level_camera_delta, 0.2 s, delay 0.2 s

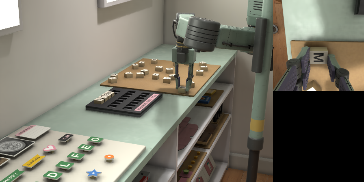R 183 511 1698, 0 100 0, -93 0 35, 29. Base. Camera 547, 0 30 95, 100 0 0

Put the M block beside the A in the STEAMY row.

R496478499500500500471 B500500500
